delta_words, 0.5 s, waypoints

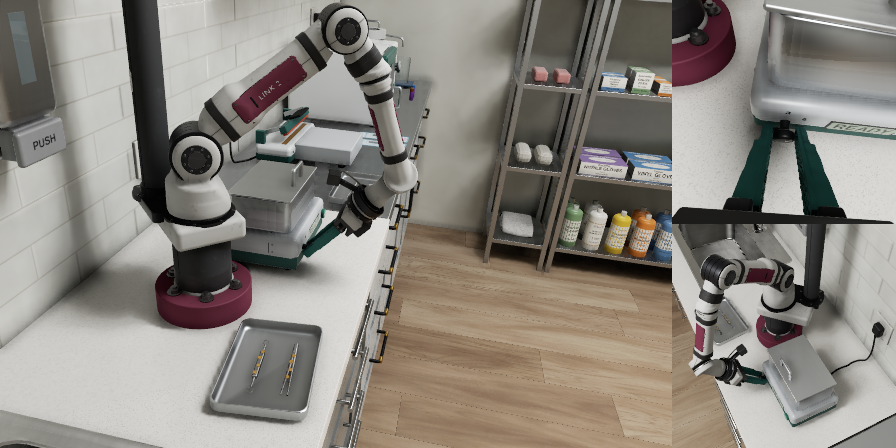R -21 538 974, -64 74 19, 22 -7 97, 23. Camera 587, 2 44 90, 100 -5 0

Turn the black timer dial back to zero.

R down 1 tipaway 22 tipright 5 close 23
